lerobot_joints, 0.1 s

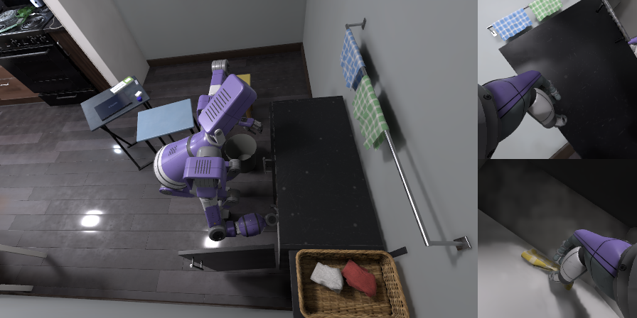R joints 39 33 -13 98 138 5 -107, 625 -241 478, 70 13 -70, 69 13 72, 24, tips 15 27 125, 21 66 125, 4 66 125, -13 67 122. L joints 31 106 -72 144 -88 -67 139, 350 268 578, 58 -18 -80, -76 24 -60, 36, tips 15 -21 124, 21 -72 125, 4 -72 125, -12 -73 122. Torso joints 105. Base. Camera 439 -645 1750, -15 52 -84, 99 4 -15
{"right_j1.pos": 39.3, "right_j2.pos": 32.8, "right_j3.pos": -13.1, "right_j4.pos": 98.2, "right_j5.pos": 138.1, "right_j6.pos": 5.2, "right_j7.pos": -107.5, "right_grip.pos": 25, "right_thumb_x.pos": 15.4, "right_thumb_y.pos": 27.0, "right_thumb_z.pos": 124.7, "right_index_x.pos": 21.0, "right_index_y.pos": 66.3, "right_index_z.pos": 125.2, "right_middle_x.pos": 4.0, "right_middle_y.pos": 66.4, "right_middle_z.pos": 125.1, "right_ring_x.pos": -12.5, "right_ring_y.pos": 67.1, "right_ring_z.pos": 121.9, "left_j1.pos": 30.6, "left_j2.pos": 105.6, "left_j3.pos": -71.6, "left_j4.pos": 143.8, "left_j5.pos": -87.5, "left_j6.pos": -67.4, "left_j7.pos": 139.4, "left_grip.pos": 38, "left_thumb_x.pos": 15.1, "left_thumb_y.pos": -21.0, "left_thumb_z.pos": 124.3, "left_index_x.pos": 20.9, "left_index_y.pos": -72.3, "left_index_z.pos": 125.0, "left_middle_x.pos": 3.8, "left_middle_y.pos": -72.1, "left_middle_z.pos": 125.2, "left_ring_x.pos": -12.3, "left_ring_y.pos": -72.8, "left_ring_z.pos": 121.7, "t1.pos": 104.7, "forward.pos": 0.0, "left.pos": 0.0, "turn_left.pos": 0.0}

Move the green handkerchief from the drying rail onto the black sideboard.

{"right_j1.pos": 35.7, "right_j2.pos": 33.5, "right_j3.pos": -11.4, "right_j4.pos": 101.4, "right_j5.pos": 136.5, "right_j6.pos": 5.5, "right_j7.pos": -105.9, "right_grip.pos": 25, "right_thumb_x.pos": 15.4, "right_thumb_y.pos": 26.9, "right_thumb_z.pos": 124.7, "right_index_x.pos": 21.0, "right_index_y.pos": 66.3, "right_index_z.pos": 125.2, "right_middle_x.pos": 4.0, "right_middle_y.pos": 66.4, "right_middle_z.pos": 125.2, "right_ring_x.pos": -12.1, "right_ring_y.pos": 66.9, "right_ring_z.pos": 121.9, "left_j1.pos": 30.5, "left_j2.pos": 105.5, "left_j3.pos": -71.6, "left_j4.pos": 143.7, "left_j5.pos": -87.5, "left_j6.pos": -67.3, "left_j7.pos": 139.3, "left_grip.pos": 38, "left_thumb_x.pos": 15.0, "left_thumb_y.pos": -20.7, "left_thumb_z.pos": 124.3, "left_index_x.pos": 21.2, "left_index_y.pos": -72.3, "left_index_z.pos": 125.6, "left_middle_x.pos": 4.0, "left_middle_y.pos": -71.9, "left_middle_z.pos": 125.1, "left_ring_x.pos": -12.3, "left_ring_y.pos": -73.0, "left_ring_z.pos": 121.9, "t1.pos": 105.0, "forward.pos": 0.1, "left.pos": -0.1, "turn_left.pos": 0.0}
